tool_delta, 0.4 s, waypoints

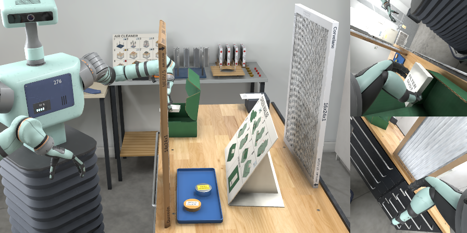R -360 700 1200, 0 100 0, 97 0 23, 80, tips 13 -7 104, 18 85 105, 3 86 106. L -37 731 1852, 26 96 -8, 15 4 99, 49, tips 13 -7 104, 18 -69 105, 3 -70 105. Base. Camera 1821, -1 39 92, 100 2 0

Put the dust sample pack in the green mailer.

R500500500500500501499t500500501i500500500m500500500 L496532547495499486486t501485499i500510499m500506499 B500499499
